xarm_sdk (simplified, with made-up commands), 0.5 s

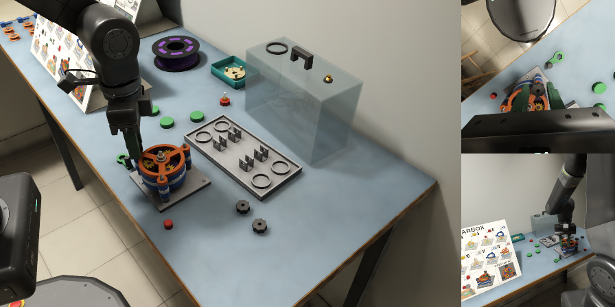R 394 35 85, 0 0 -100, 18 98 0, 32. Base. Camera 407 -542 567, 22 70 -68, 95 -31 -1
arm.set_servo_cartesian([393.8, 35.2, 84.8, -179.7, -0.1, 169.7])
arm.set_gripper_position(247)
base.move(0.0, 0.0, 0.0)

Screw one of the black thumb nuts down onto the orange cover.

arm.set_servo_cartesian([394.4, 34.5, 85.5, -179.7, -0.1, 171.9])
arm.set_gripper_position(0)
base.move(-0.1, 0.0, 0.0)
